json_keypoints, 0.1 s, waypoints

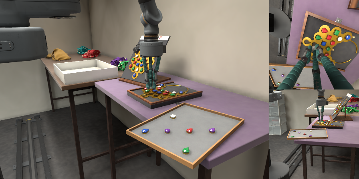R 586 83 68, -2 -1 -100, 49 87 -1, 16. Camera 98 -652 325, 46 84 -30, 87 -49 -3
{"arm": {"points": [588.3, 84.3, 187.5, 577.3, 67.5, 67.8, 595.1, 99.3, 67.3]}}

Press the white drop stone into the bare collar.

{"arm": {"points": [587.8, 86.1, 183.6, 578.2, 73.1, 63.7, 593.6, 99.4, 63.5]}}
